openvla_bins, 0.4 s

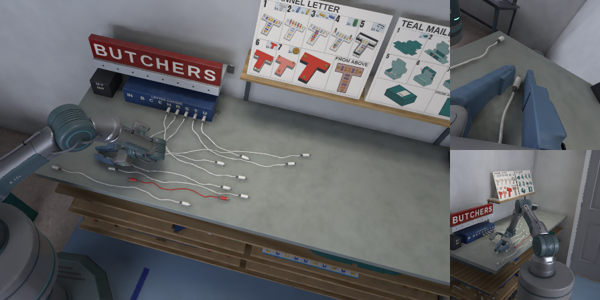R -492 2 1445, -95 2 33, 13 -90 42, 19. Base. Camera 1255, 7 -57 -82

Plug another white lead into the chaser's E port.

126 132 135 128 128 128 55 128 128 128
